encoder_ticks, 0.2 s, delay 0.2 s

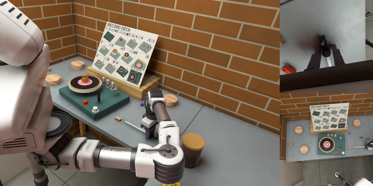R joints 30 98 -90 115 -83 87 136, 636 209 17, 0 0 -100, -78 -63 0, 30. Torso joints 621. Base. Camera 370 -495 719, 23 82 -52, 97 -22 8
2385,3159,1022,3351,1104,3033,3593,30,621,0,0,2048

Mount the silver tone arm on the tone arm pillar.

2385,3159,1022,3351,1104,3033,3593,0,621,0,0,2048
